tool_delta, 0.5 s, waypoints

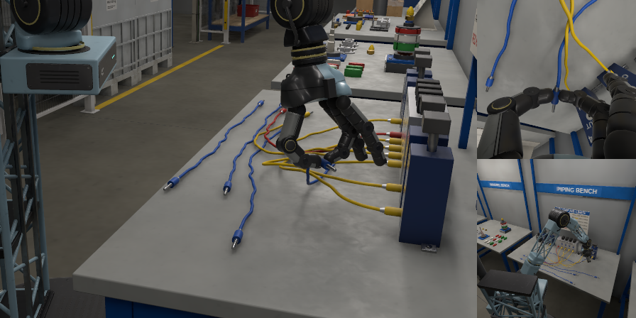R 162 350 987, 19 97 -14, 92 -13 38, 6, tips 0 -17 157, 30 95 176, 0 13 159, -30 95 177. Base. Camera 1293, 1 33 94, 100 -4 0

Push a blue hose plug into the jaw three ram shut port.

R528542497477513437494t500514492i500500500m500479487r500500500 B500500501
